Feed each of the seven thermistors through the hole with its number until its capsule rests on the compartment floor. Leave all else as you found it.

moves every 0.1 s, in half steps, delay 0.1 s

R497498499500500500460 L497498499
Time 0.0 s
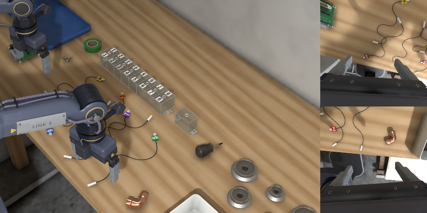C547 R461762443499600500579500439109e392689408 L404766543500600500579500439110e330695521

R495500508500500500460 L491498501
R494504520500498500460 L480500505
R487510543500494500460 L461500513
R481516571500490500460 L440498521
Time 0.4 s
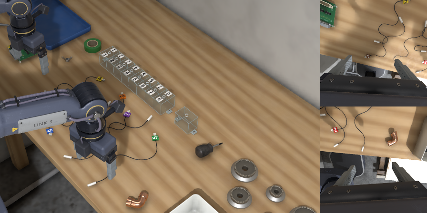C547 R461763446499600500580500440087e393689409 L402766544500600500579500439110e329695521

R476522593500488500460 L421498528
R472526607502486499460 L411498532
R472526610502486499465 L409498531
R470526611502486499500 L410498530
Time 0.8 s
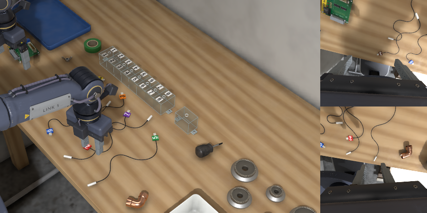C547 R456768466499600500585500447029e400690412 L386766550500600500579500439110e316691521

R473528611502486499500 L411498532
R473528611502486499500 L413498531
R471528612500484500500 L418500527
R473528609502484499500 L431500522
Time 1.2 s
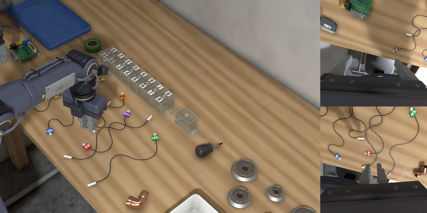C547 R450774489500600499590500456016e411692422 L368766556500600500579500439110e302689520

R475538603502486499500 L451498516
R477548592502488499500 L469498510
R480554578501490502500 L483498506
R486552556503492501500
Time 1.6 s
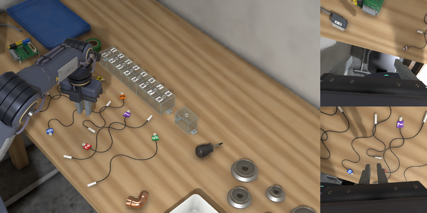C547 R445783510500600499594500466016e421696439 L358766559500600500579500439110e294689519

R490546537
R496530519502498499500
R498516508
hold
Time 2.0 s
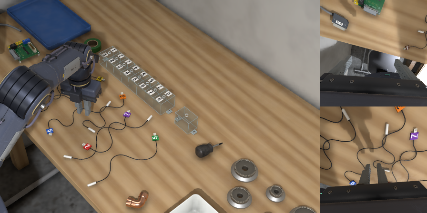C547 R443792518500600500595500468016e425700448 L358766560500600500579500439110e293689518

hold
R499498498
hold
hold
R499498498 L498498497
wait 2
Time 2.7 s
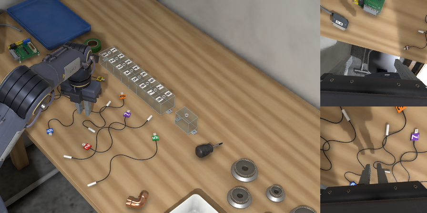C547 R443792518500600500595500468016e426700448 L358766559500600500579500439110e294689518

hold
R498502497500508500500
R500506496500520500500
R499514494500536500500
R499522491500550500500
